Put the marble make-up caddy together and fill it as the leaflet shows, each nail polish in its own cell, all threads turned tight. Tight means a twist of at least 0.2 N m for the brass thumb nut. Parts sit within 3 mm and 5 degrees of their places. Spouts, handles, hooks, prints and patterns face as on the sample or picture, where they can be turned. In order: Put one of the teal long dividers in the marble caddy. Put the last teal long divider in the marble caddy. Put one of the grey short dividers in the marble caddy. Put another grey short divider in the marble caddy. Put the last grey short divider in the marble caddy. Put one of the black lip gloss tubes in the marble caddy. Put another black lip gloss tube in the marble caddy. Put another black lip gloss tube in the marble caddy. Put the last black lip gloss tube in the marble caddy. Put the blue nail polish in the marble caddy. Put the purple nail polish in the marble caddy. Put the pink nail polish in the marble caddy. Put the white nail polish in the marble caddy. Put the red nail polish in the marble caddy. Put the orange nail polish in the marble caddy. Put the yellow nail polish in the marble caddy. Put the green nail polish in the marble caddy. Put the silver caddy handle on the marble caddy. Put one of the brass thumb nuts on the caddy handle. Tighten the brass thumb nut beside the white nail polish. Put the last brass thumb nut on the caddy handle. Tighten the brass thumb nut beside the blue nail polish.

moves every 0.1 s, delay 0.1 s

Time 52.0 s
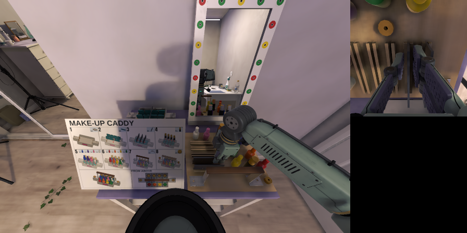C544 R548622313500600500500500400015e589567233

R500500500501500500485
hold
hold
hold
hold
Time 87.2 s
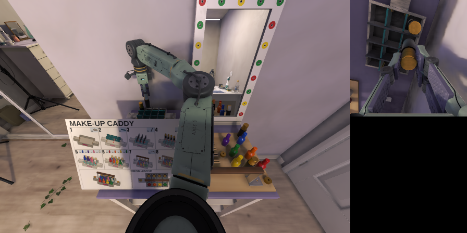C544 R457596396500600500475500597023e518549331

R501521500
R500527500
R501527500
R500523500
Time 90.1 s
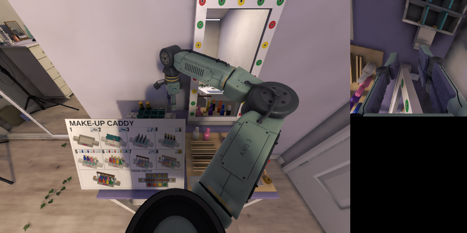C544 R499597373501600501475499597033e561547308

R554504477e532506461
R555504480499500500500e529507461
R556504482e525508462
R557504484e522508463
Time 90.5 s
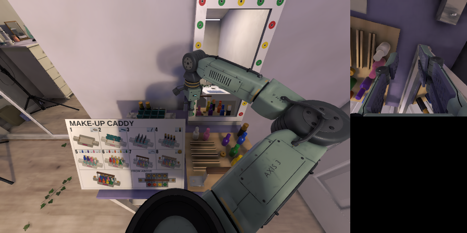C544 R521599364500600500475500597033e574549292

R556504486e518508466
R557504488e515508469
R558504490e513508470
R558503492500500500500e510507475
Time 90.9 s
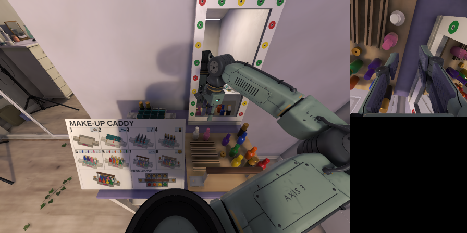C544 R544600358500600500475500597033e582553277

R557504493e508507478
R558504493e507508481
R558504493e505505485
R557503493
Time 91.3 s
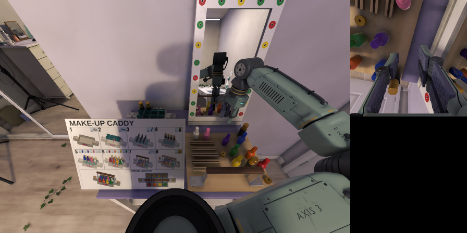C544 R568602355500600500475500597033e586556268

R551503494
R542502496
R528502497
R516501499
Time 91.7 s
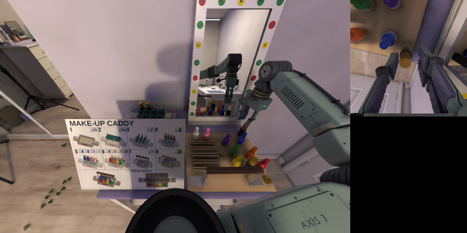C544 R589603353499600500475500597033e588559264

hold
hold
R499500500
hold
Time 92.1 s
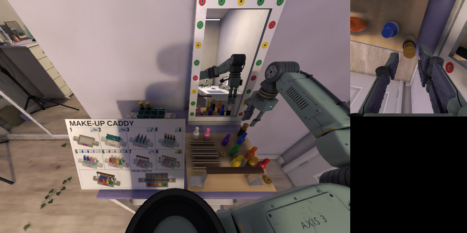C544 R593603353500600500475500597033e588559264

R500502500e500498499
R500507500e500499499
R500513500
R500519500
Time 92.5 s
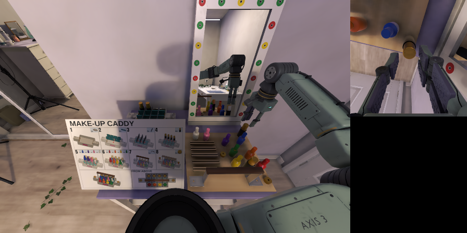C544 R593605353500600500475500597033e588559264

R500520501
R500517500
R500510500
R500505500
